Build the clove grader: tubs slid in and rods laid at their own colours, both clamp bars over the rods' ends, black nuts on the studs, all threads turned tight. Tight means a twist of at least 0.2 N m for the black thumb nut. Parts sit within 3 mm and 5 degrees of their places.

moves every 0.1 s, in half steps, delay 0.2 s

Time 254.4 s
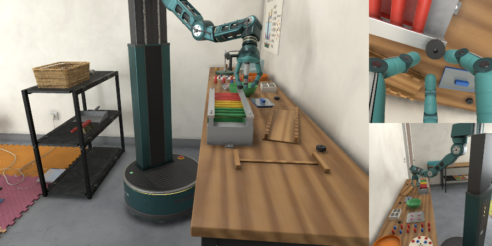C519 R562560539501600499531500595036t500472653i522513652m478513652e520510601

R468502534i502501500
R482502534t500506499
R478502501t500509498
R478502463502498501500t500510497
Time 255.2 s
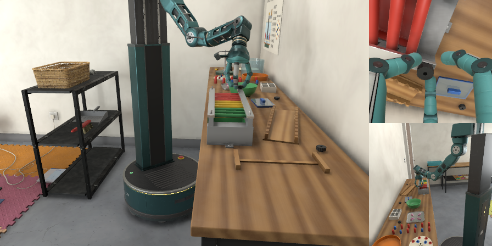C519 R555560535500600501528499596037t500476651i523513652m473516654e515513600

R513502481499490502500m509495497
R544500502499488502500m511494496
R546498528498488499500m507496498
R539500536498488499500m501500500
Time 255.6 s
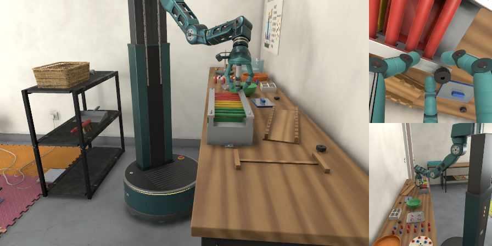C519 R558560531499600500519500598035t500474652i524514652m479512651e517509597

R546502520501488498500m498501501
R539502509501488498500i494497499
R505500523499488497500i491495498m498501501
R472502535498488499500i488493497
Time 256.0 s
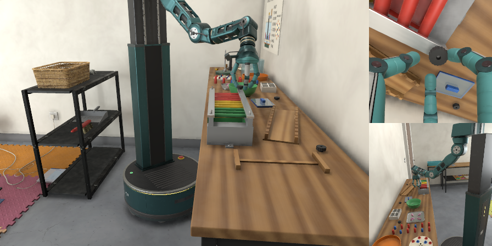C519 R564560536500600500511500599041t500474652i531518654m478513652e520509599

R451502520500488500500i493496498
R451498507502490501500i499500500
R458502524502490501500t500504499i502501501
R470502526502488501500t500507498
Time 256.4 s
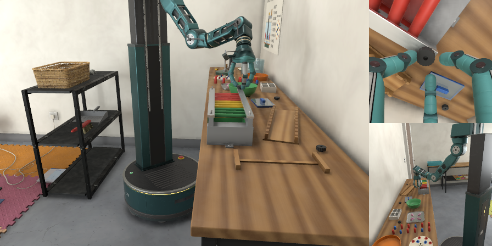C519 R557560540500600500502500600037t500468654i520512652m477513653e513517604

R478502491502488501500t500509498
R491502457502488501500t500510497
R516500451500488500500t500504499
R525502458500488500500t500499500
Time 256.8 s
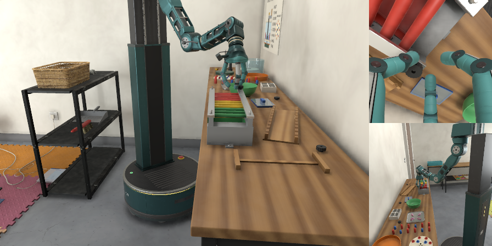C519 R553560537500600501492499600035t500476652i522513652m476514653e510519603

R503500453498490499500
R494500460500490500500m505497498
R519500487500490500500m509495498
R538500519500490500500m511494497
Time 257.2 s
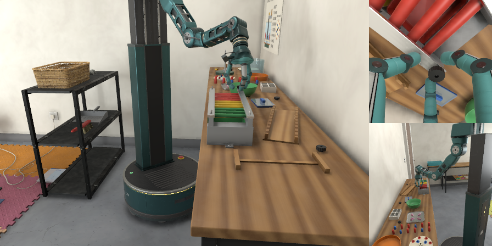C519 R556560530500600501484499599040t500474652i522513652m471517654e512514598

R530500542498488499500
R520500547498488499500m501500500
R535502535500488500500m498501500
R537502521500488500500m498501501
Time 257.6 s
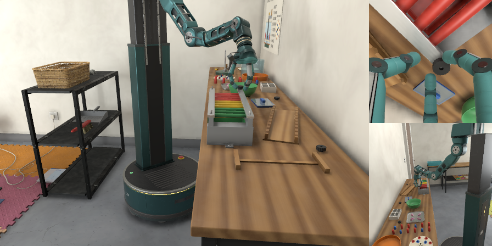C519 R560560536500600500477500597037t500474652i527516654m480512652e513515601

R509500518501488498500i492495497
R477502511501484498500i488493496
R462502487500476500500i490494497
R465500473500472500500
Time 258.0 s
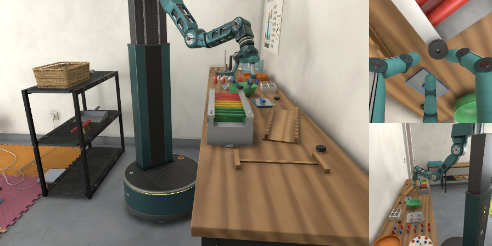C519 R562560540500600500467500594036t500474652i523513652m478513653e512517603

R480498478
R494500492501494498500i499499500
Ri503502501
hold
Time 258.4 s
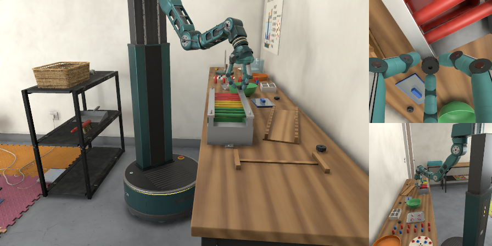C519 R558560536500600500455500589032t500474652i519511651m478513653e509518602

R500500506i503502501
R500500519
R495500522
R480500508
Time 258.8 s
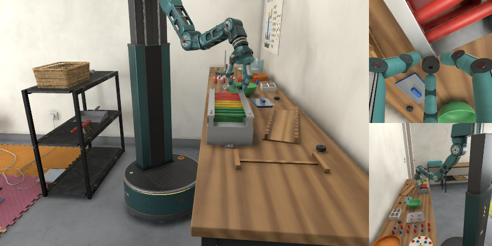C519 R558560538500600500455500589035t500474652i522513652m478513653e509519603

R467502504t500502500
R463502517
R470500515t500506499
R489502484t500509498
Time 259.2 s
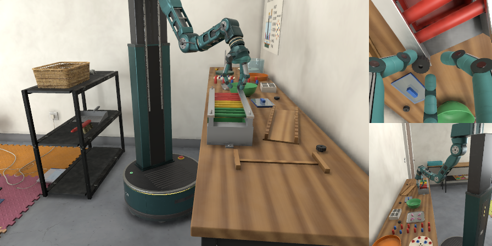C519 R553560539501600499455501589040t500467654i522513652m478513653e505522605

R514502458t500509497
R534500461t500503499
R537500470t500499500
R518498458
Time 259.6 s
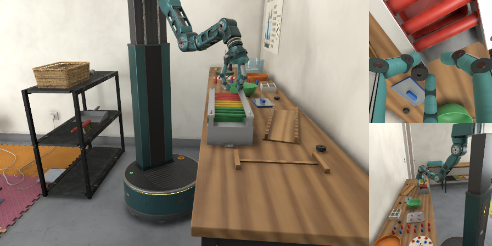C519 R555560535500600501454499589037t500476652i522513652m473516654e507518601

R503498459m506497498
R511500487t500499500m509495497
R516500516497502501500m512493496
R502500539m511494496
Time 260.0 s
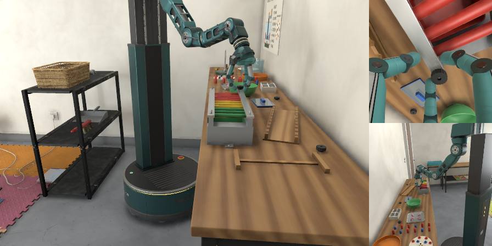C519 R559560530500600500455500589037t500474652i522513652m475515653e511514597

R488500542
R489500528
Rm502499499
Rm498501501
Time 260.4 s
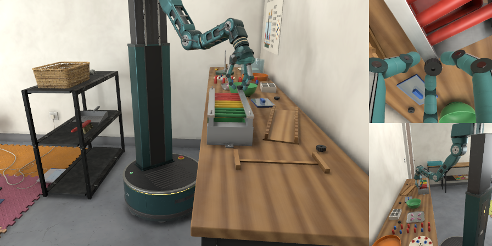C519 R558560537500600499456500590032t500474652i522513652m481511651e509518602

Rm496502502
Rm496502502
Rt500501500i499499500m499500501
Rt500507500i494496500m505497500
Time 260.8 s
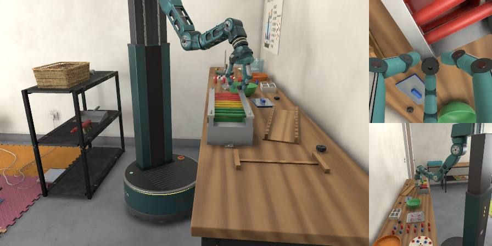C519 R558560536500600500455500590034t500474652i522513652m479512652e509518602

Rt500510500i491495500m504498500
Rt500504500i496497500m504498500
Rt500499500i496497500
Rt500507497i491495495m510494496
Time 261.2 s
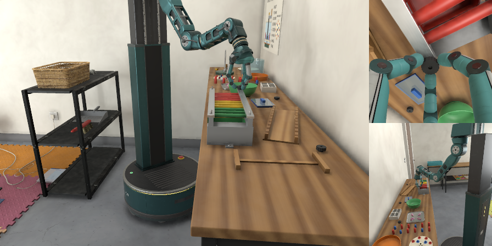C519 R558560537500600500455500590025t500479653i517510653m481511653e509518602

Rt500517492i480489488m520488488
Rt500521489i475485482m525485483
R500500500500502500500t500516492i480489487m520489488
R500500500500528500500
R500500500500560500500
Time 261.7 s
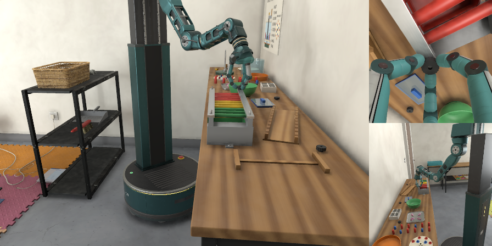C519 R558560537500600500456500590020t500482652i515509652m483510652e509518602

R500500500500578500500i481489489
R500500500500584500500
R500500500500586500500
R500500500502586501500
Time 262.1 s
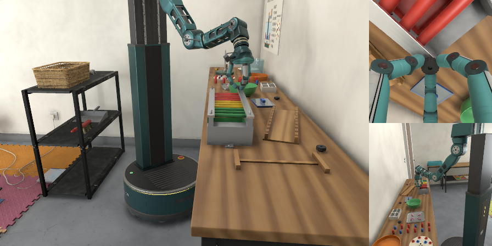C519 R558560537500600500498500600020t500482652i515509652m483510652e514515601

R500498500502584501500
R500498500499584502500t500517491i478488486m522488486
R500500500499584502500t500520490i476486484m525486484
R500498500500582500500t500522488i473485481m527485481
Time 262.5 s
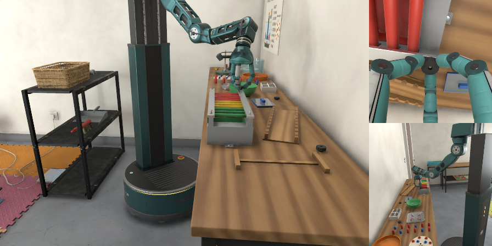C519 R558560537500600501557499582020t500482652i515509652m483510652e522505597

R500498500500558500500m527485482
R500498500500526500500m527485482
Rm527485482
hold
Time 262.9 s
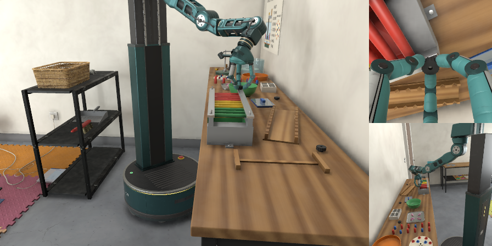C519 R558561537500600500589500546020t500482651i515509652m484509651e527494591

hold
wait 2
R498496499
hold
hold
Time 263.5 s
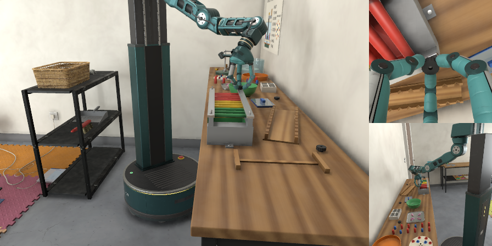C519 R558560537500600500589500546020t500482651i515509652m484509652e527494591

Rt500513493i483490490m517491490
R500494500t500502499i497498499m503498499
Rt500499500i501500500m499500500
Rt500499500i501501500m499501500
Rt500498499i501501499m499501499
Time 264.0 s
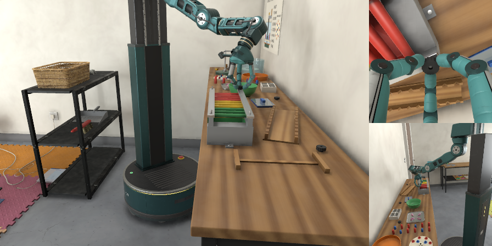C519 R558560537500600500589500546024t500480652i518510653m482510652e527494591

Ri501501499m498501499
Rt500494500i505503499m495503500
Ri505503500
hold
